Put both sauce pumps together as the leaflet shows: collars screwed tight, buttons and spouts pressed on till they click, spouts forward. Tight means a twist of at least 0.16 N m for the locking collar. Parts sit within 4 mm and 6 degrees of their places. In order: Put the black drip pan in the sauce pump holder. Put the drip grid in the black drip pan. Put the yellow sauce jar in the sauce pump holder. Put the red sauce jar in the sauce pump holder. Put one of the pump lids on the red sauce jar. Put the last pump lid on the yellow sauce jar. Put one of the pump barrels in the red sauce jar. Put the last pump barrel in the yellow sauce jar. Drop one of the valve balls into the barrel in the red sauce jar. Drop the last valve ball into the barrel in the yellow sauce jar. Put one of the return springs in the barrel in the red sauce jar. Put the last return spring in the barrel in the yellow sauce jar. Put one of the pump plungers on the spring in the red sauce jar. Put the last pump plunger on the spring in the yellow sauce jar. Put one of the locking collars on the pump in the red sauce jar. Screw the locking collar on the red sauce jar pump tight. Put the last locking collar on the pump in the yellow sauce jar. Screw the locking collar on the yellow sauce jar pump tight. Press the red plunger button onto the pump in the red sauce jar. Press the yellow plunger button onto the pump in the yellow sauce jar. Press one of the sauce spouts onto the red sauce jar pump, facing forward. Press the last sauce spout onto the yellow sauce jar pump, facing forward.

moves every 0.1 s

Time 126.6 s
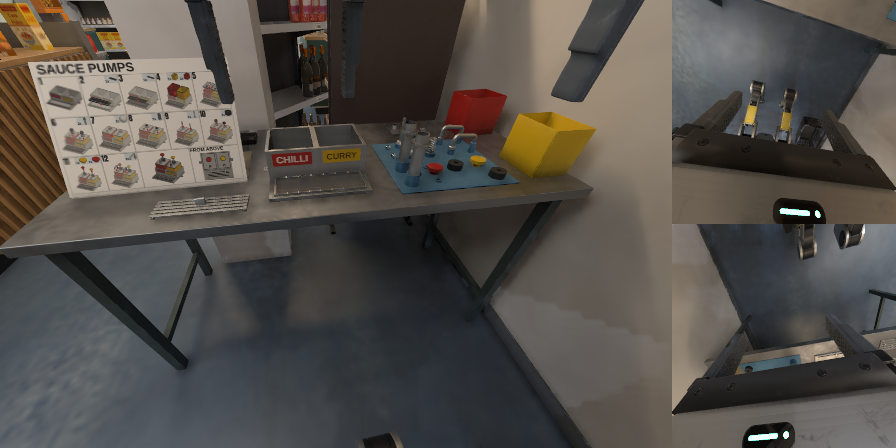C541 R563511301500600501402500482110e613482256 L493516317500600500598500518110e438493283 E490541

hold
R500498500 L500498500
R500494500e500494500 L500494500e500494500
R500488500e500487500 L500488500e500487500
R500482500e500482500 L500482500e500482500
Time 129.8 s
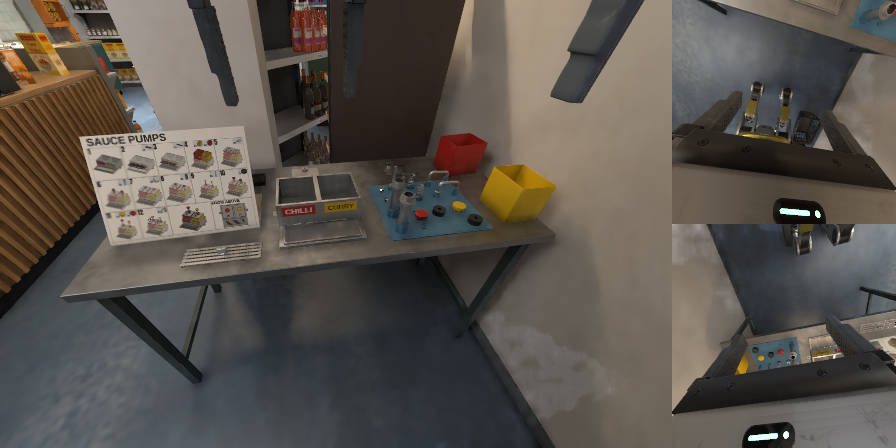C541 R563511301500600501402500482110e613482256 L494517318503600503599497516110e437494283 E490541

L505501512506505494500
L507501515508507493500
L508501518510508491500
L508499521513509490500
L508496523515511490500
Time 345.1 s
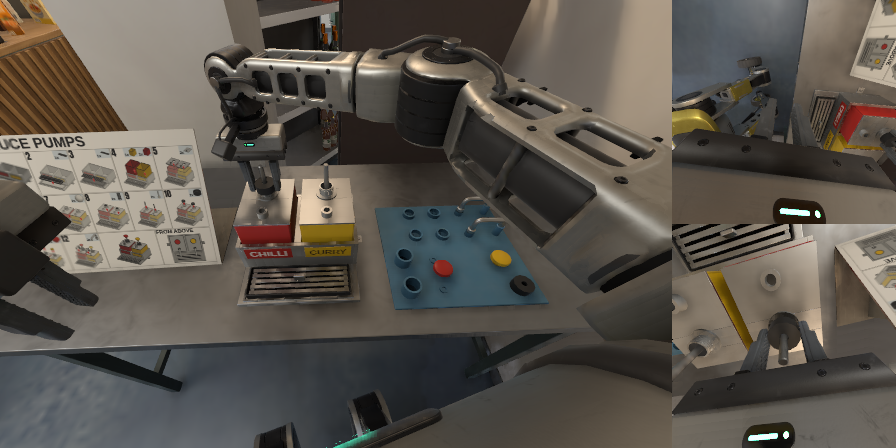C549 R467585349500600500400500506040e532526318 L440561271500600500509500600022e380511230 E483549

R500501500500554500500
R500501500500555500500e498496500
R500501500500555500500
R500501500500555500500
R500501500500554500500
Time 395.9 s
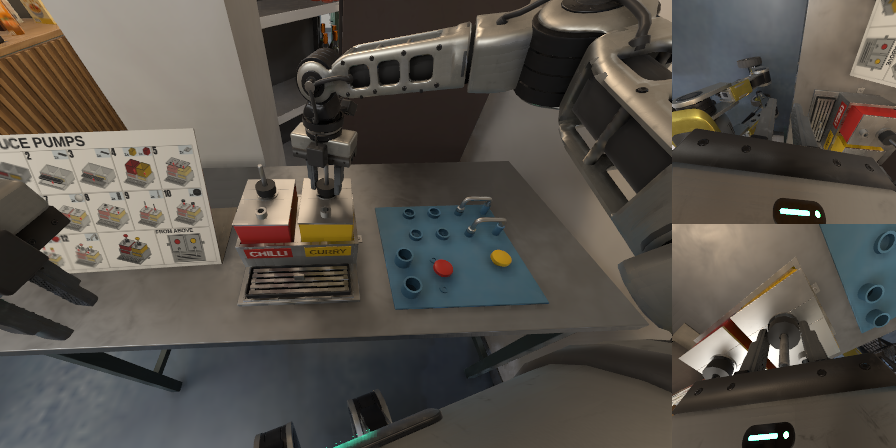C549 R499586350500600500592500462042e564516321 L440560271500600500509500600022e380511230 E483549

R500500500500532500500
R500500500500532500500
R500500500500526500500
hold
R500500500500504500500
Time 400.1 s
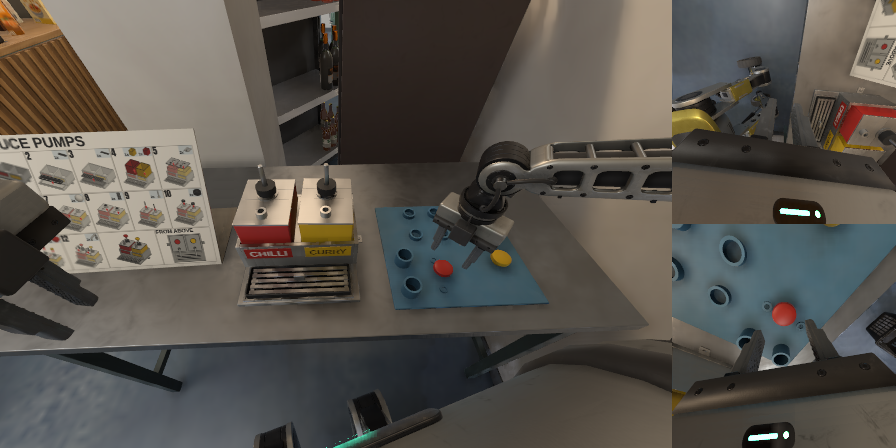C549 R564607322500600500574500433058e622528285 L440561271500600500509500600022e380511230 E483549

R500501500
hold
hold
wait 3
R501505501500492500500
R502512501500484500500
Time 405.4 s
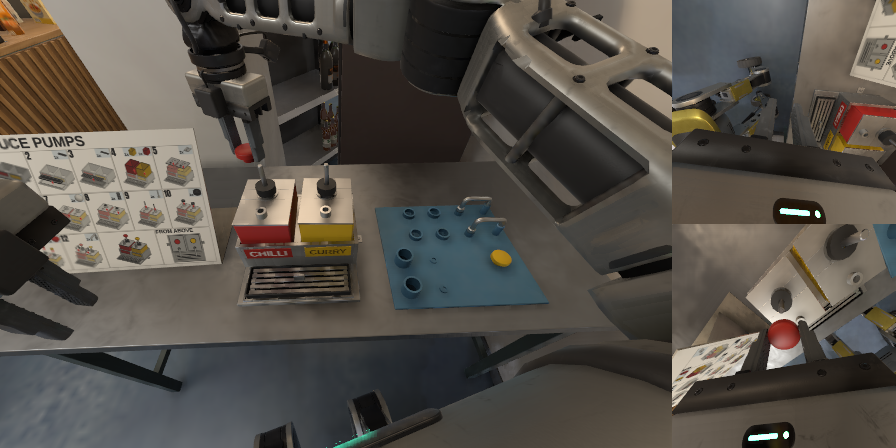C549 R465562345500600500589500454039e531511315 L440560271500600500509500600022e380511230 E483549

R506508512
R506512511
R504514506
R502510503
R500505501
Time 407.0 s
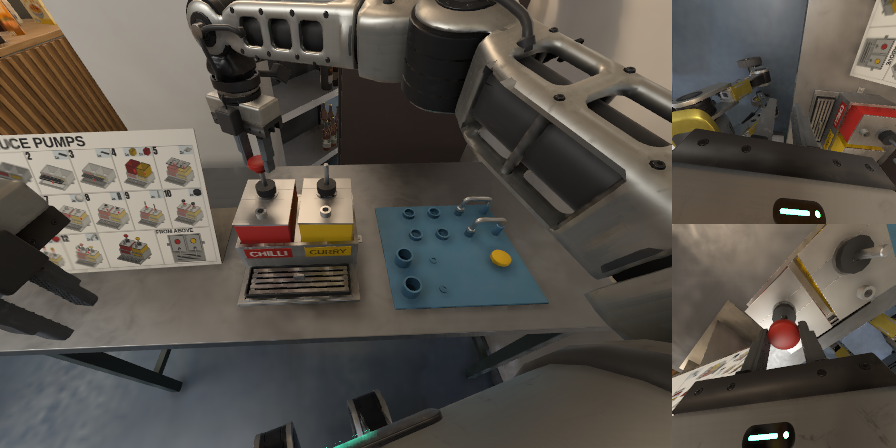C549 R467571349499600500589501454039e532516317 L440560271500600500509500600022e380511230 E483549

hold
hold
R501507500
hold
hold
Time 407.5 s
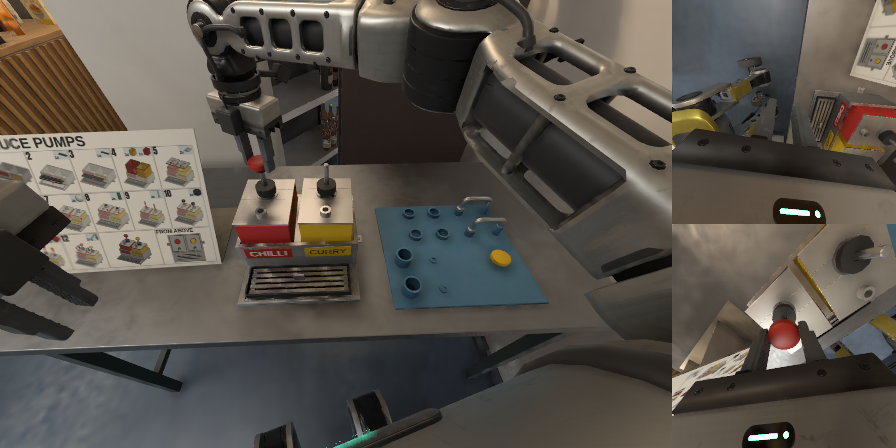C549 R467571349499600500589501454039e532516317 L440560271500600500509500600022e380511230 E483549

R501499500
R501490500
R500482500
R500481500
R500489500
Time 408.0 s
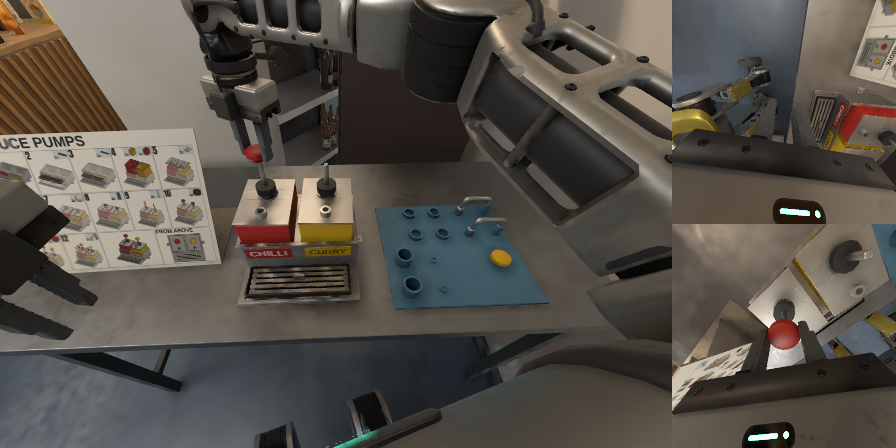C549 R467564349500600500589500454039e531513316 L440560271500600500509500600022e380511230 E483549

R500496500
hold
hold
hold
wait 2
R500507500
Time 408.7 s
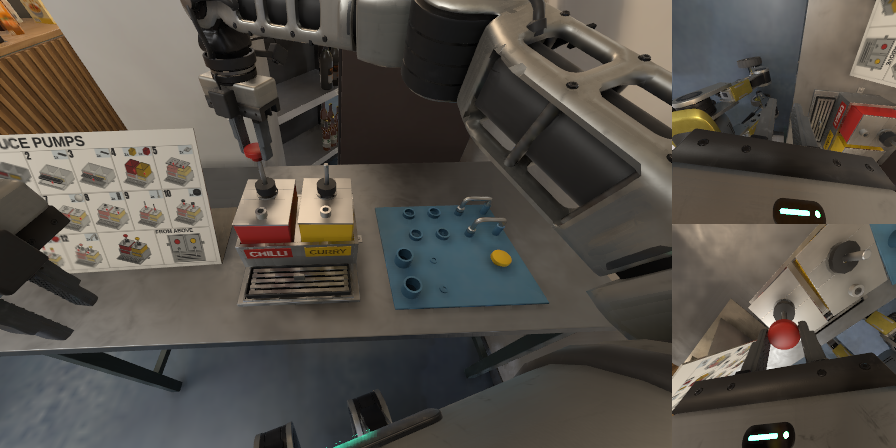C549 R467564349500600500589500454039e531512316 L440560271500600500509500600022e380511230 E483549

R500514500
R501516500
R500513500
R500508500
hold
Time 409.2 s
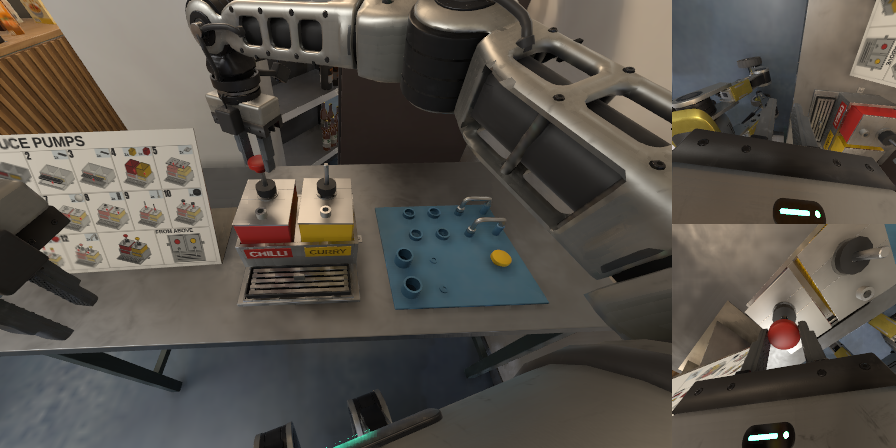C549 R467571349500600500589500454039e532515317 L440560271500600500509500600022e380511230 E483549

hold
R500501500500500500518
hold
hold
hold
R500495500
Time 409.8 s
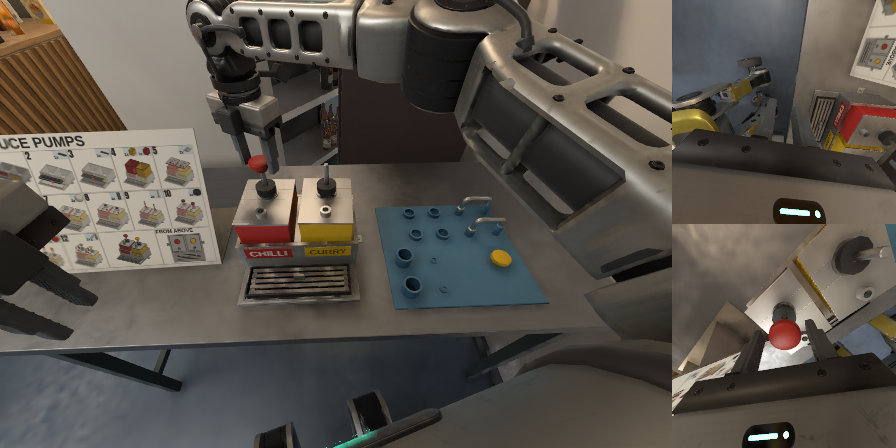C549 R467571349500600500589500454057e532516317 L440560271500600500509500600022e380511230 E483549

R500487500
R502477500
R505470499
R513473498
R524485496
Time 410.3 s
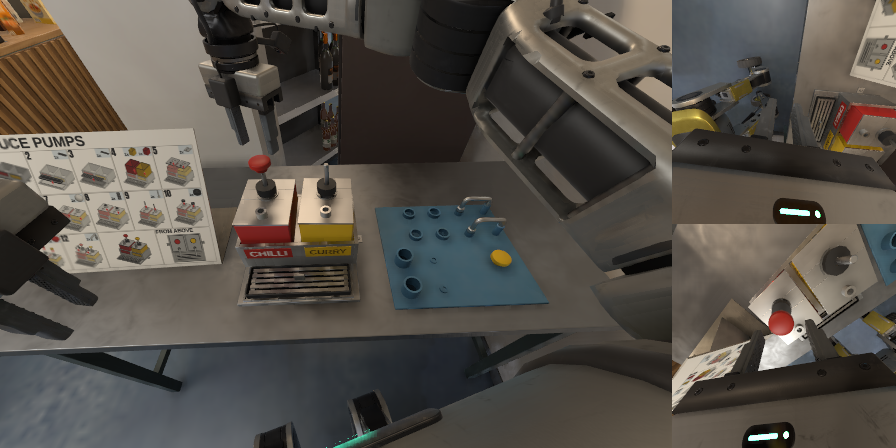C549 R470559349500600500589500454057e535509316 L440560271500600500509500600022e380511230 E483549

R537498494
R548508493
R554513492
R556515491e559502500
R557515491e558503495
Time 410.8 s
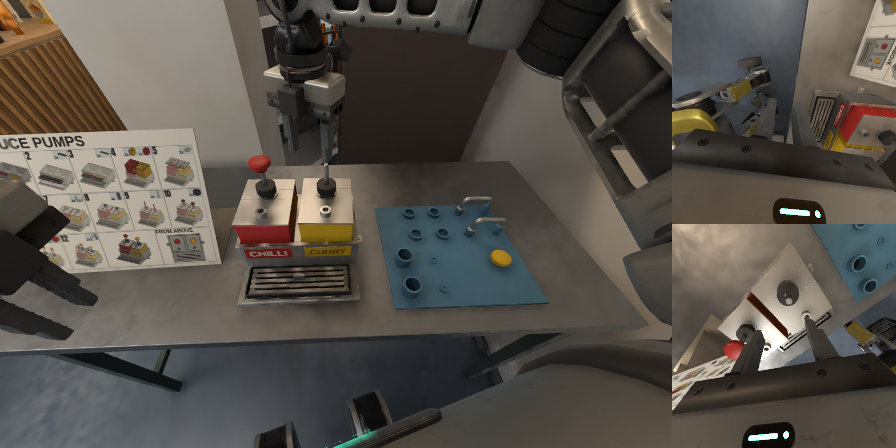C549 R496563345500600501589501454057e564509319 L440560271501600500509500600022e380511230 E483549

R558515491e557505490
R558515491
R558515491
R557515491
R557516490
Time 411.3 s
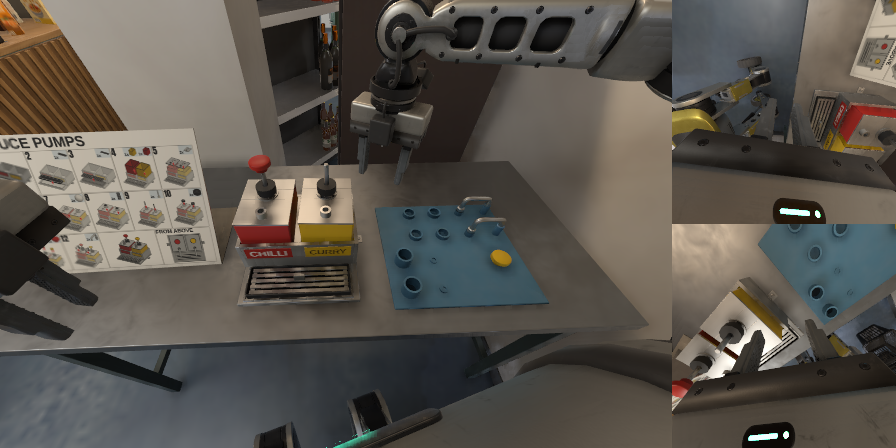C549 R525570341500600501589501454057e594514311 L440560271501600500509500600022e380511230 E483549

R557515491
R557514491
R557515491
R557515491
R557515491
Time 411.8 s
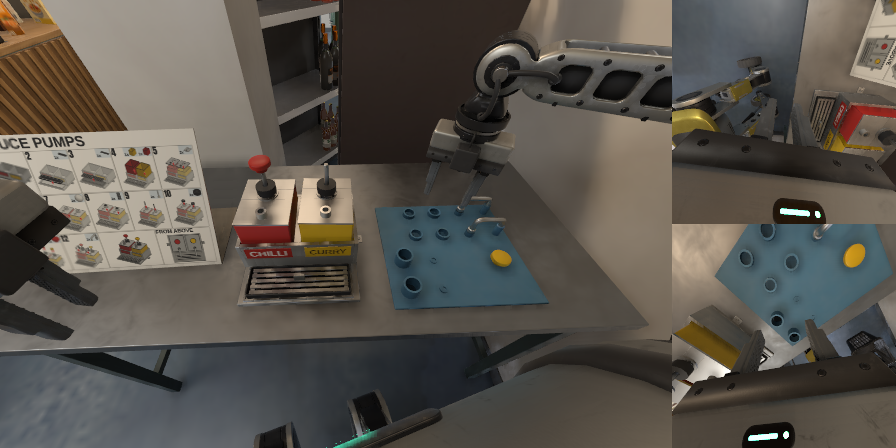C549 R556578336500600500589500454057e617523291 L440560271501600500509500600022e380511230 E483549

R557515491
R556514491
R556515491
R552520492
R545527493500500500500
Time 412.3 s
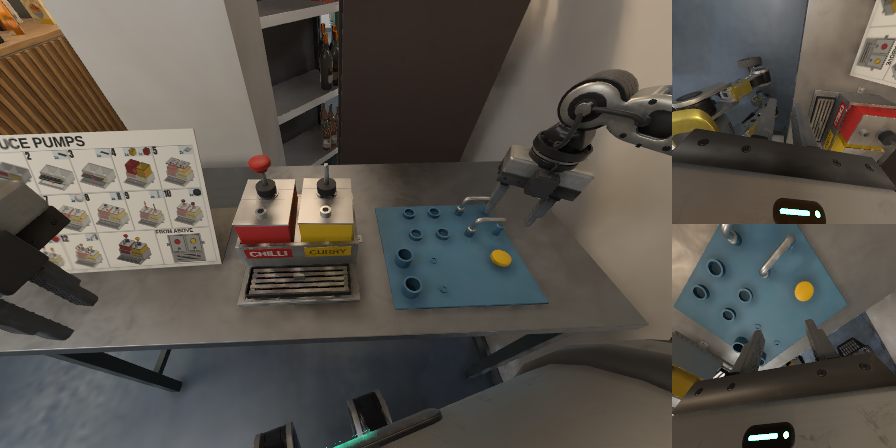C549 R591588330500600500589500454057e629530269 L440560271500600500509500600022e380511230 E483549

R533534495e503506483
R520539497e500505495
R509535499
R503524500
R501514500
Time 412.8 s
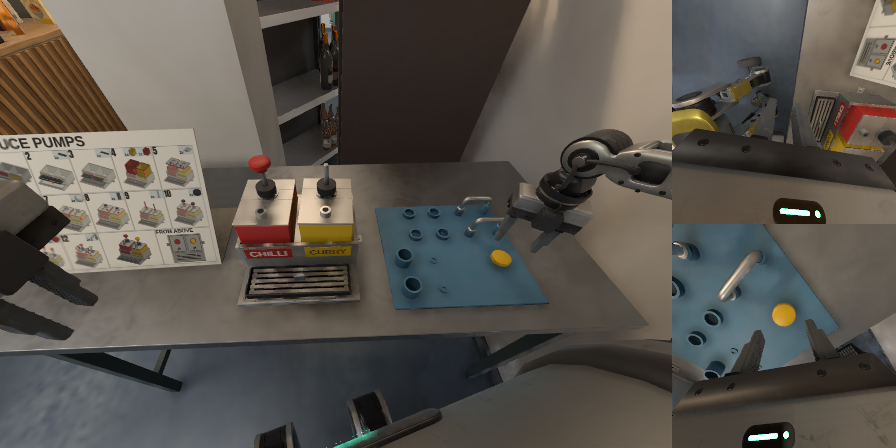C549 R601605329500600500589500454057e630531266 L440560271500600500509500600022e380511230 E483549

hold
hold
hold
R499500500
hold
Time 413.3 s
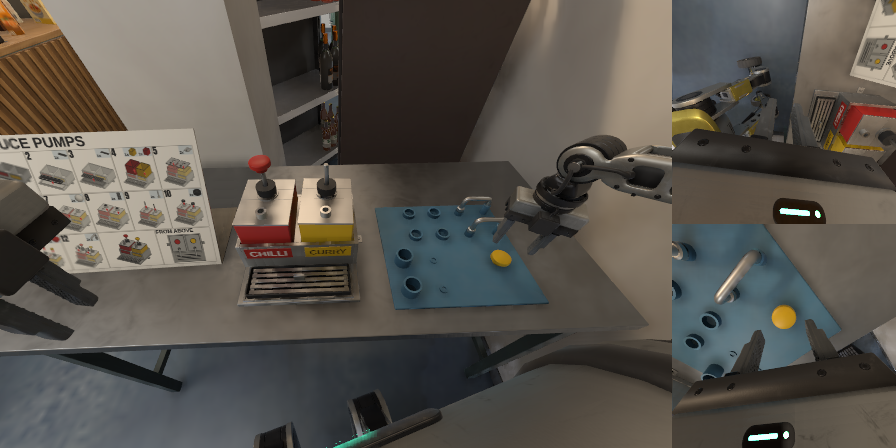C549 R601608329500600500589500454057e630531266 L440561271500600500509500600022e380511230 E483549

hold
hold
R500508500
R500517500
R500526501
R500530501
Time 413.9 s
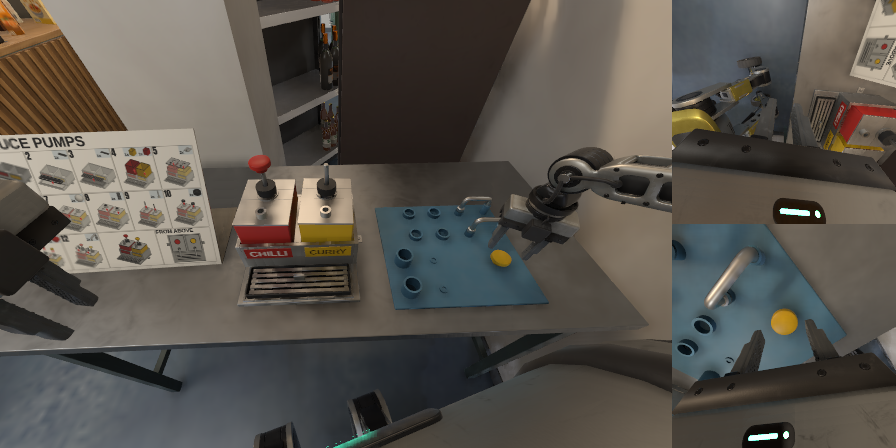C549 R601613329500600500589500454057e629531269 L440561271500600500509500600022e380511230 E483549

R500524500
R501514500
R500506500
R500502500
R500500500
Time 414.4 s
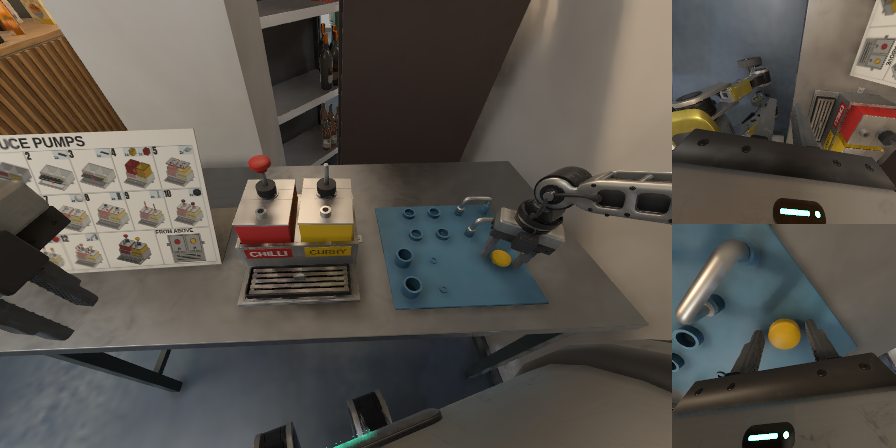C549 R601622329500600500589500454057e628531273 L440561271500600500509500600022e380511230 E483549

hold
hold
R500500500500500500460
R500500500500500500460
R500500500500500500460
R500500500500500500490
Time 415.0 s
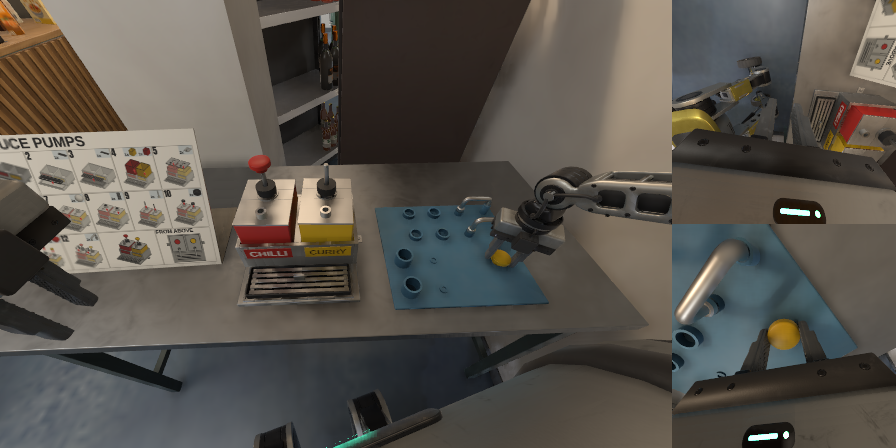C549 R601622329500600500589500454040e628531273 L440561271500600500509500600022e380511230 E483549

R500495500500500500490
R500485500500500500490
R495472501
R487458502
R475453504
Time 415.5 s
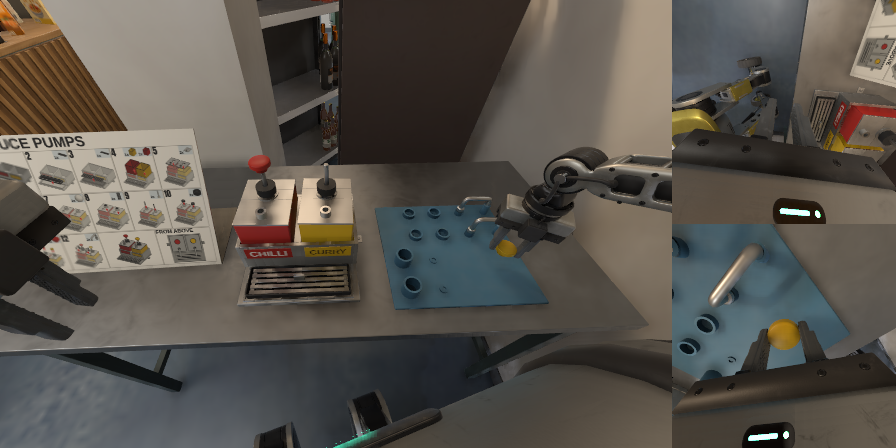C549 R598610330500600501589500454039e629530269 L440561271500600500509500600022e380511230 E483549

R462458507
R451466509
R446471509
R444473509
R444474509e476485541
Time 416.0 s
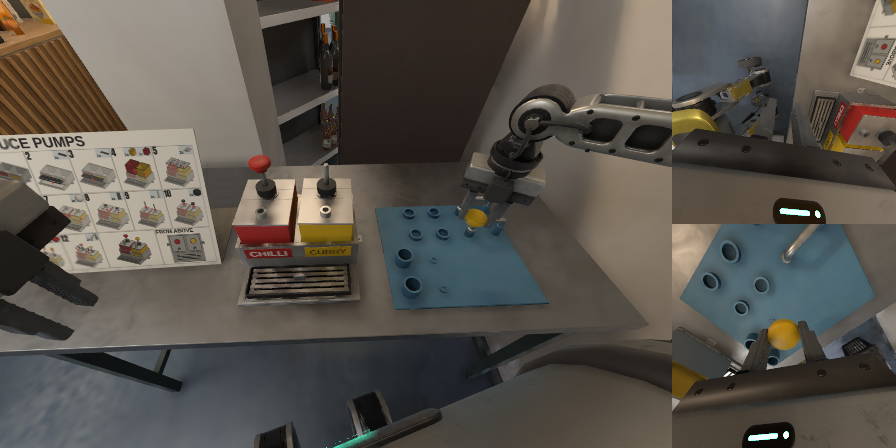C549 R572591334500600500589500454039e623527283 L440561271500600500509500600022e380511230 E483549

R444474510e471482542
R445474510e469482539
R445474509e466483536
R444473509
R444474510
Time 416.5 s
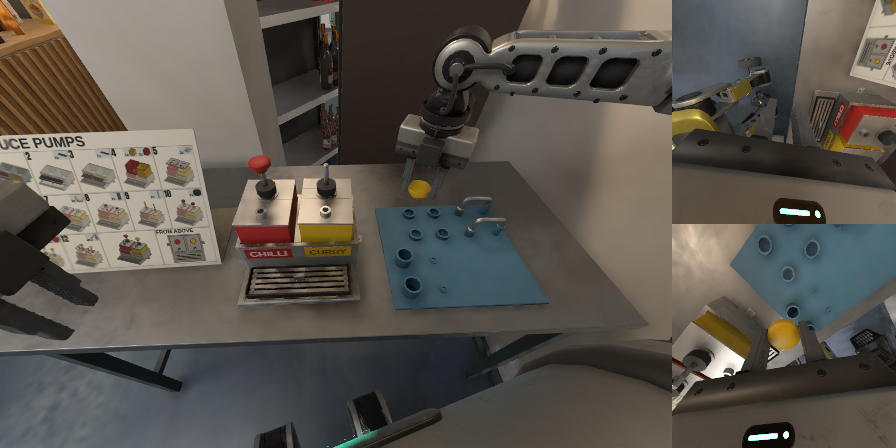C549 R541576339500600500589500454039e604517305 L440561271500600500509500600022e380511230 E483549

R445474510500500500500
R445474509
R444473509
R446474509e450483514
R450477509
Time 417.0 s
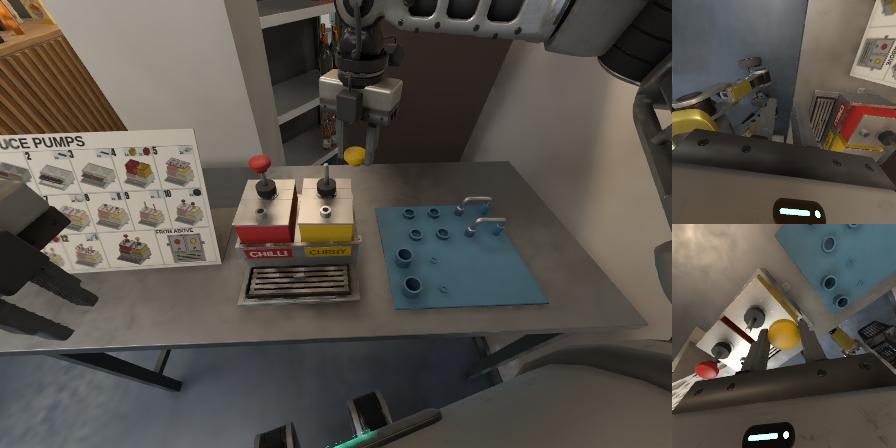C549 R510561344500600500589499454039e577508317 L440561271500600500509500600022e380511230 E483549

R460484507
R473496505
R486507503
R495514501
R499512500
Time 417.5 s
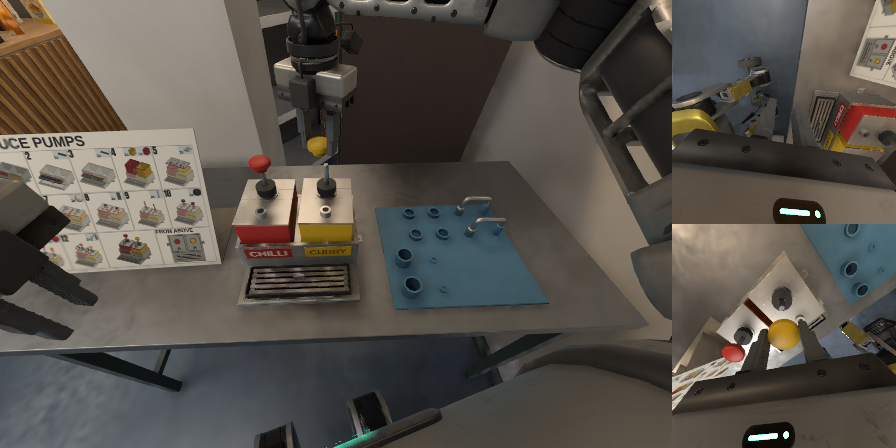C549 R497560346500600500589500454039e564507319 L440560271500600500509500600022e380511230 E483549

R500506500
hold
hold
hold
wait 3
R503504506
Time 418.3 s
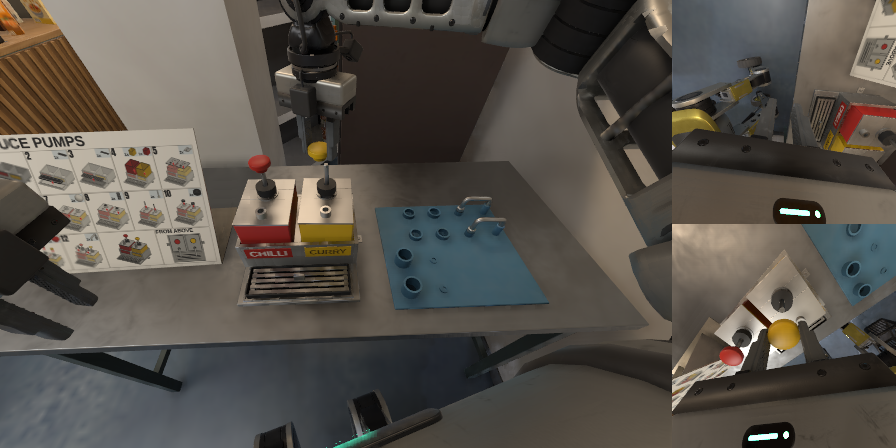C549 R497562346500600500589500454039e564508319 L440560271500600500509500600022e380511230 E483549

R506508511
R506512510
R504513507
R502510503
R501506501
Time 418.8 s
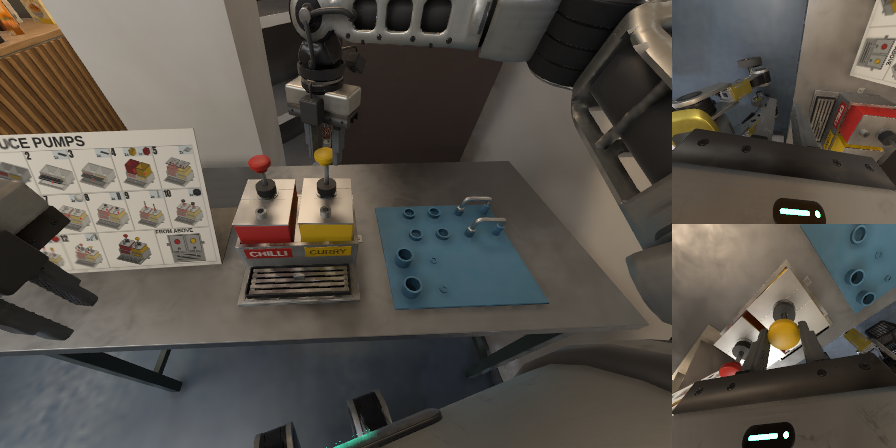C549 R499567350500600500589500454039e565511320 L440560271500600500509500600022e380511230 E483549

R500505500
R500506500
hold
hold
hold
R500503500
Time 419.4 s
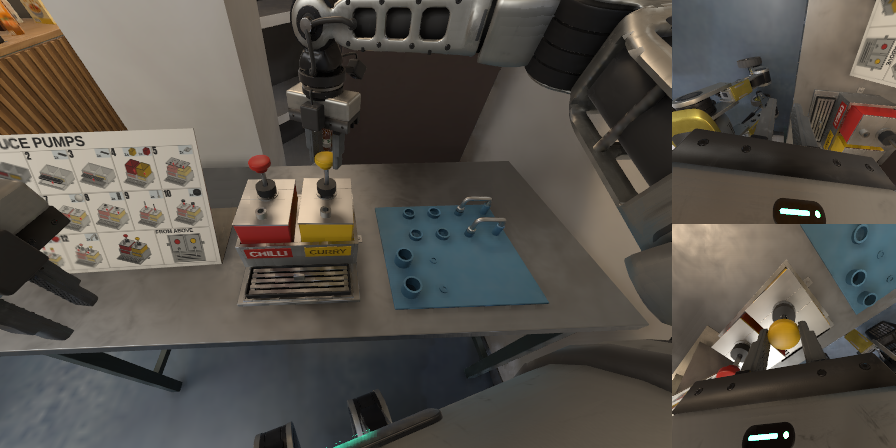C549 R499569350500600500589500454039e565512320 L440560271500600500509500600022e380511230 E483549

R500506500
R500507500
R500507500
R499507500
hold
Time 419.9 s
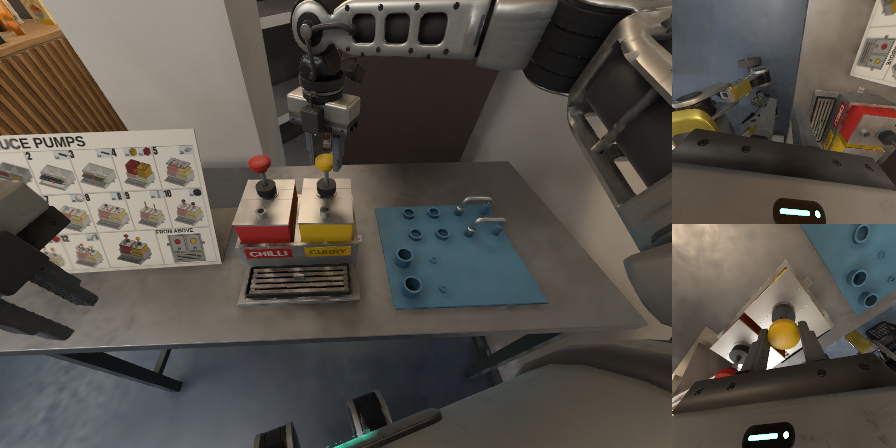C549 R499571350500600500589500454039e565513321 L440560271500600500509500600022e380511230 E483549

hold
R500499500
R500491500
R499484501
R499482500
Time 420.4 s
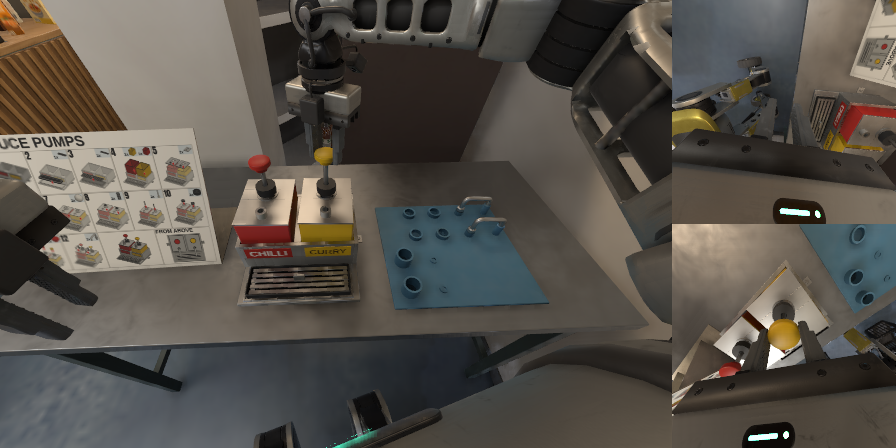C549 R499566350500600500589500454039e565511320 L440560271500600500509500600022e380511230 E483549

R500489500
R500496500
hold
hold
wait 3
R500506500
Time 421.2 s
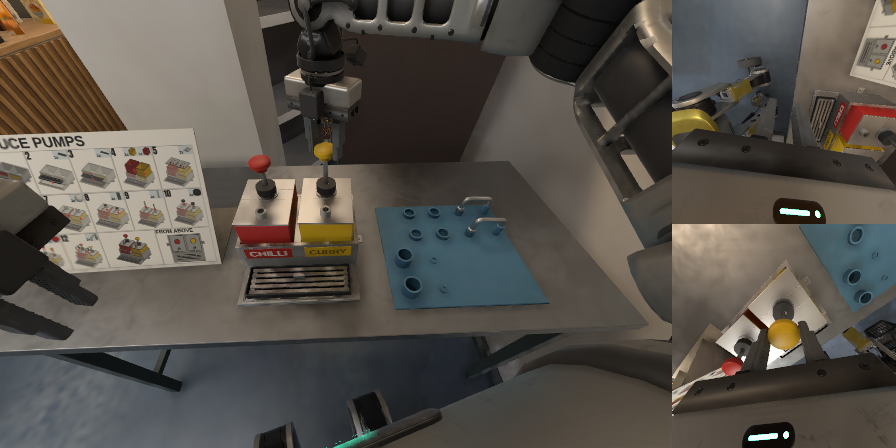C549 R499565350500600500589500454039e565510320 L440560271500600500509500600022e380511230 E483549

R500513500
R500515500
R500513500
R500508500
hold
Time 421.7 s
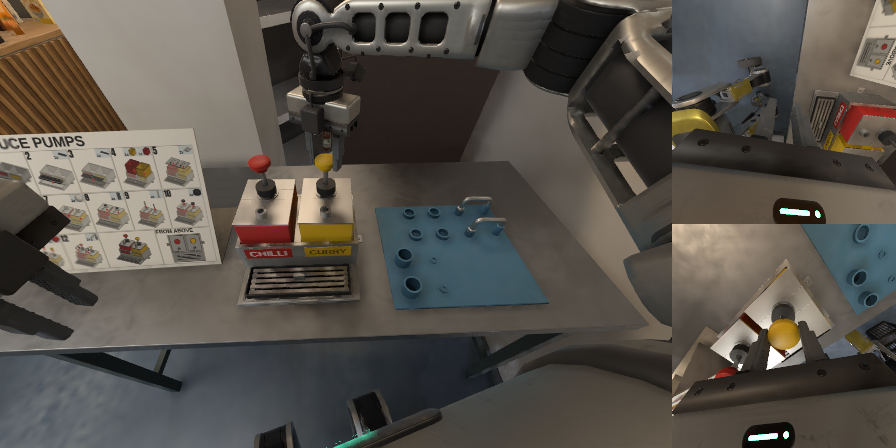C549 R499571350500600500589500454039e565513320 L440560271500600500509500600022e380511230 E483549

hold
R500501500500500500515
hold
hold
hold
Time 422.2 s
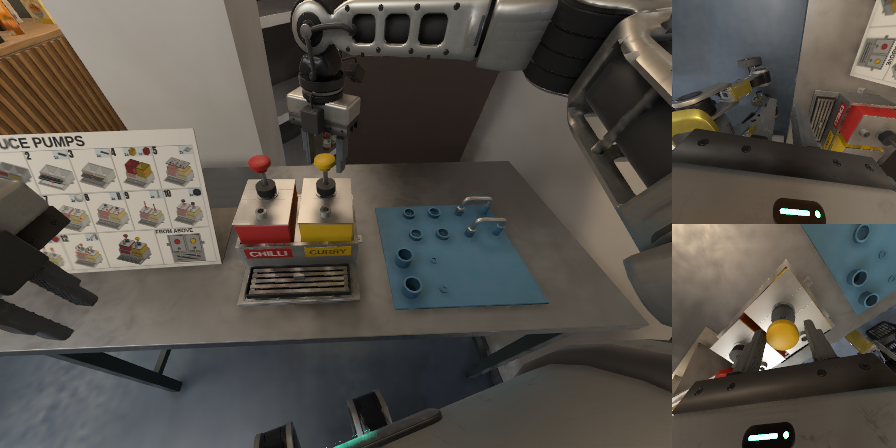C549 R499571350500600500589500454054e565513320 L440560271500600500509500600022e380511230 E483549

R500495500
R500485500
R502475500500499500500
R506470500500496500500
R515476500500490500500
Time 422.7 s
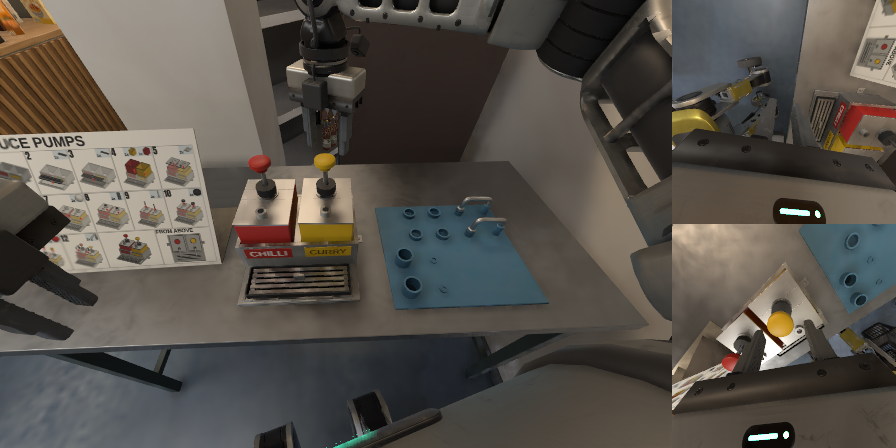C549 R501560350500600500591500458054e566509319 L440560271500600500509500600022e380511230 E483549

R528491500500482500500
R542506500500473500500e538504493
R552516499499466500500e546509489
R557520499499462500500
R559522499500461500500
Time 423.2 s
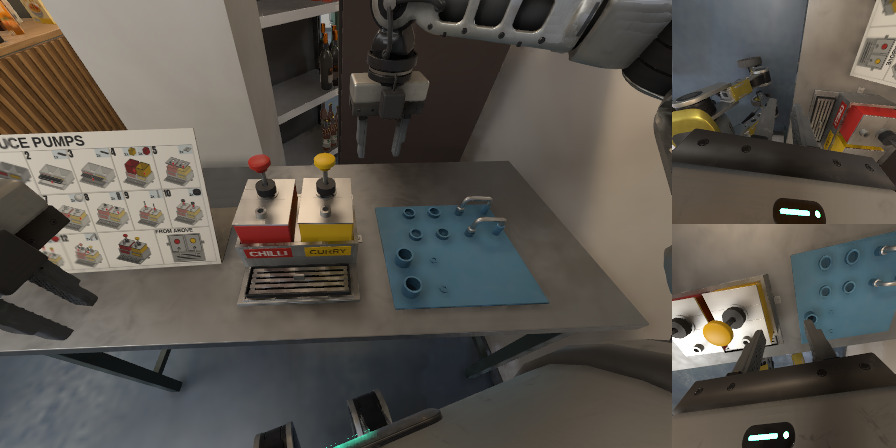C549 R524564350500600500600500509054e587512314 L440560271500600500509500600022e380511230 E483549

R559522499500461500500
R559522498500461500500
R559522499500460500500
R559522499500460500500
R559522499500461499500
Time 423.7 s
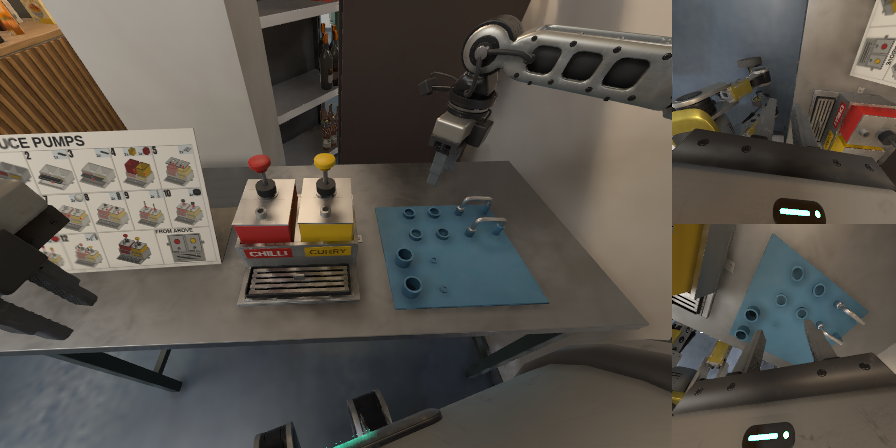C549 R560578350499600500561500579054e610522300 L440560271500600500509500600022e380511230 E483549

R559522499500461499500
R558522499499461500500
R555522499500463500500
R544526500500470500500
R529532500500480500500
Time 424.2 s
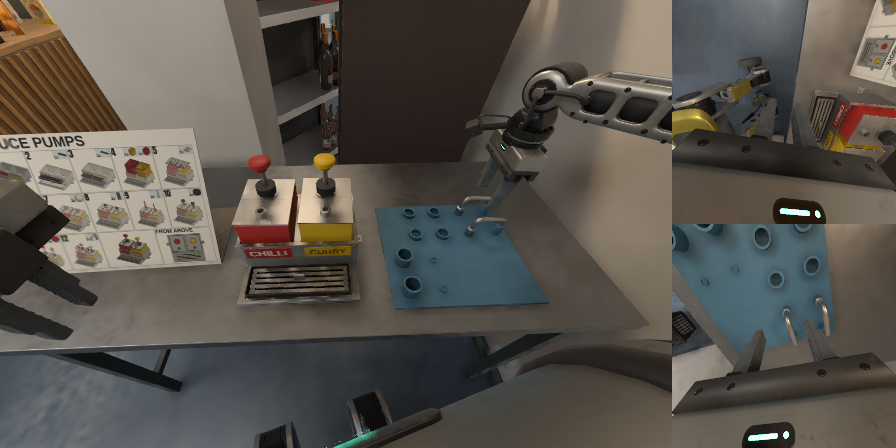C549 R588592350499600500502500600054e621527286 L440560271500600500509500600022e380511230 E483549

R515532500500489500500
R505525500e500501502
R500515500e499499503
Re499500502
hold
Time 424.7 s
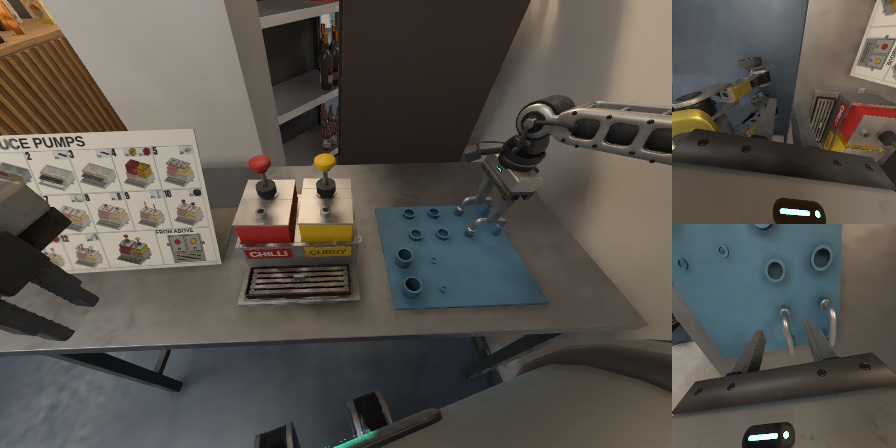C549 R591601349500600500495500600054e621529286 L440561271500600500509500600022e380511230 E483549

hold
hold
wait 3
R501509500500499500479
R502519500
R502528500
